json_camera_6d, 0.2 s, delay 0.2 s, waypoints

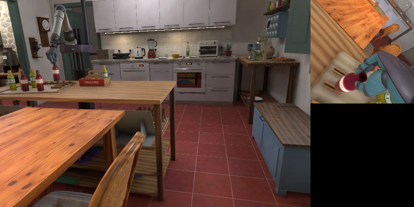R -906 -368 1916, 4 96 27, -1 27 -96, 15, tips 15 29 124, 25 58 126, 6 61 125, -10 41 57, -22 41 52. Base. Camera 1190, -4 -96 -27
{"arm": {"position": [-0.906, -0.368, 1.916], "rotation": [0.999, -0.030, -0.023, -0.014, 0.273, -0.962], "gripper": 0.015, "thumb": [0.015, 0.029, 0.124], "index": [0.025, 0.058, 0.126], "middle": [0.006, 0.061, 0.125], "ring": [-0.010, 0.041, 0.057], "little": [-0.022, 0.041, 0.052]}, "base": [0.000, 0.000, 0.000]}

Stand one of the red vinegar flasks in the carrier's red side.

{"arm": {"position": [-0.796, -0.394, 1.919], "rotation": [0.997, -0.052, 0.055, 0.067, 0.272, -0.960], "gripper": 0.002, "thumb": [0.017, 0.051, 0.117], "index": [0.022, 0.047, 0.121], "middle": [0.006, 0.050, 0.120], "ring": [-0.011, 0.042, 0.056], "little": [-0.021, 0.041, 0.051]}, "base": [0.000, 0.000, 0.000]}
